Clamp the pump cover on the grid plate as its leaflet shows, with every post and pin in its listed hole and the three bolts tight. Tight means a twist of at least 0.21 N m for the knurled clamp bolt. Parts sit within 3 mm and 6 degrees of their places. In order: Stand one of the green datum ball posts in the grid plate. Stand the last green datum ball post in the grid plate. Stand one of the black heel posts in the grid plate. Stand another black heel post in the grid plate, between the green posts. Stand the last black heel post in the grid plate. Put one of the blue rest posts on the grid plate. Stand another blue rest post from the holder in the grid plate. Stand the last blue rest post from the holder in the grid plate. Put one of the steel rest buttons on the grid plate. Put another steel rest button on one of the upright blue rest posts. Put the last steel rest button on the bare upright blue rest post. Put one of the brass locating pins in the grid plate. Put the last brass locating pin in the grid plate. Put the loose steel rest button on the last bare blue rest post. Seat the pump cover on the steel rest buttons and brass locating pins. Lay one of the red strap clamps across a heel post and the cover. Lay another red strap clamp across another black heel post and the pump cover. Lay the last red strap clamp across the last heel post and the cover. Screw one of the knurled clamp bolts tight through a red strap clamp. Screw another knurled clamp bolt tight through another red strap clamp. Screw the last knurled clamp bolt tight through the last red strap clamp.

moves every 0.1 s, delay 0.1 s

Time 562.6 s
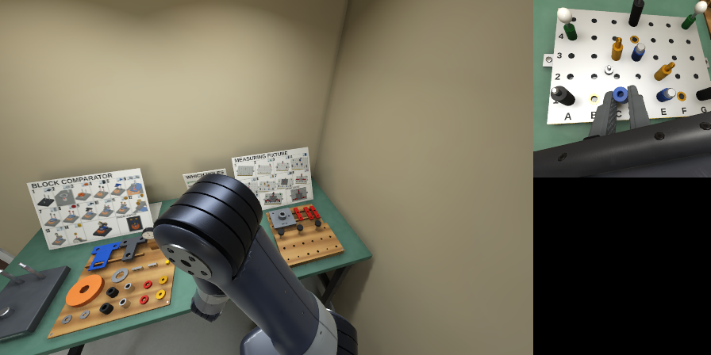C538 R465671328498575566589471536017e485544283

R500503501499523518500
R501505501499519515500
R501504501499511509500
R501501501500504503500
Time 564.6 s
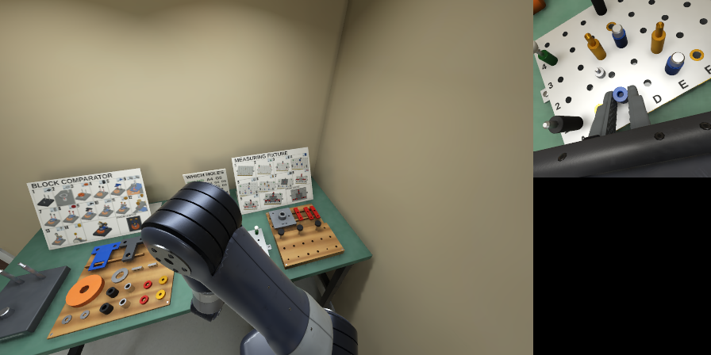C538 R464678328501576565600499499017e478550286

R501501499500500500510
R501501499500500500506
hold
hold
hold
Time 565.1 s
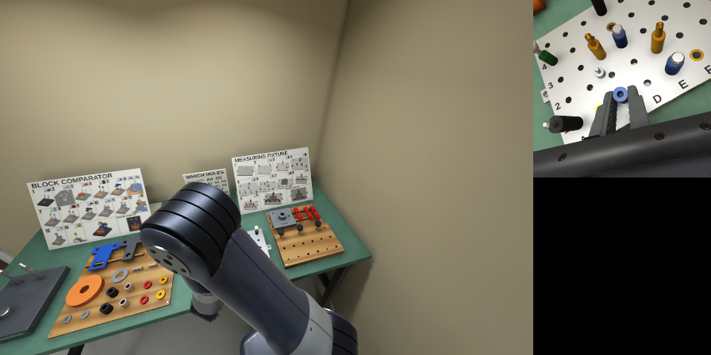C538 R464678328501576565600499499017e477550286

hold
R501495500
R501487500
R500478502498497500503
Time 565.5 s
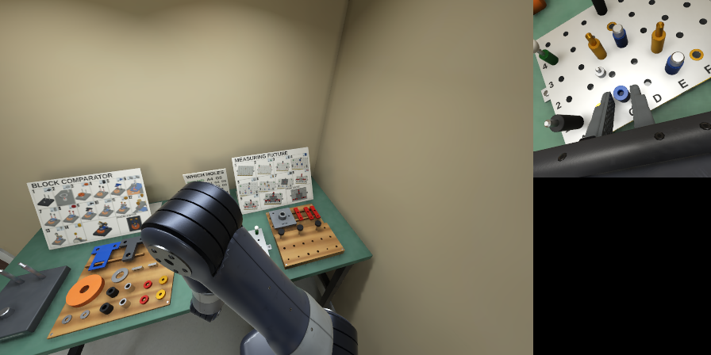C538 R464677328501576565600499499023e478549285

R498471506496491500500
R494477514495487500500
R489493523496486499500
R488507524497487499500
